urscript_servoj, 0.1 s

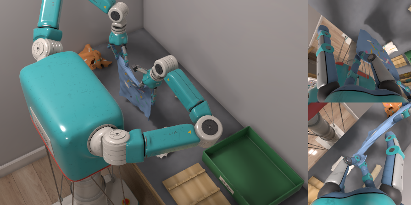R joints 80 40 -53 117 -78 76 -88, 325 -3 300, -15 49 -86, 99 5 -15, 0, tips 0 -4 124, 76 0 122, 0 5 128, -85 0 118. L joints 137 70 -125 125 -46 62 54, 327 212 300, -14 -12 -98, 99 -1 -14, 0, tips 0 7 125, 85 0 117, 0 -5 127, -75 0 122. Torso joints 437. Base. Camera -270 -937 1484, 37 53 -76, 83 -55 2
servoj([1.4012, 0.7043, -0.9285, 2.0493, -1.3530, 1.3309, -1.5322]) # right
rq_move(255) # right
set_thumb([0.000, -0.004, 0.124]) # right
set_index([0.076, 0.000, 0.122]) # right
set_middle([0.000, 0.005, 0.128]) # right
set_ring([-0.085, 0.000, 0.118]) # right
servoj([2.3865, 1.2154, -2.1833, 2.1859, -0.8028, 1.0783, 0.9386]) # left
rq_move(255) # left
set_thumb([0.000, 0.007, 0.125]) # left
set_index([0.085, 0.000, 0.117]) # left
set_middle([0.000, -0.005, 0.127]) # left
set_ring([-0.075, 0.000, 0.122]) # left
set_torso([0.437])
set_base([0.000, 0.000, 0.0000])

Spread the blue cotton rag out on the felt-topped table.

servoj([1.4028, 0.7087, -0.9270, 2.0475, -1.3461, 1.3412, -1.5390]) # right
set_thumb([0.000, 0.016, 0.111]) # right
set_middle([0.000, -0.029, 0.105]) # right
set_ring([-0.085, 0.000, 0.117]) # right
servoj([2.3842, 1.2189, -2.1851, 2.1848, -0.8048, 1.0810, 0.9348]) # left
rq_move(254) # left
set_thumb([0.000, -0.016, 0.111]) # left
set_index([0.085, 0.000, 0.118]) # left
set_middle([0.000, 0.029, 0.104]) # left
